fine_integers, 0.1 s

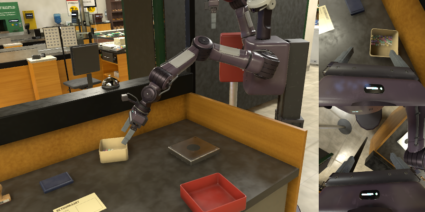R 306 37 515, 0 0 -100, 0 100 0, 110. L 668 525 123, 56 18 -81, 30 -95 0, 110. Camera 315 1538 632, 18 -92 -34, -98 -17 -5
30585,3706,51498,11,-31392,26,11000,66834,52471,12337,-28680,-4465,-9332,11000

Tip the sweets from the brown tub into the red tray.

30602,3716,51492,5,-31400,2,11000,67148,52641,11807,-28682,-4464,-9331,7000
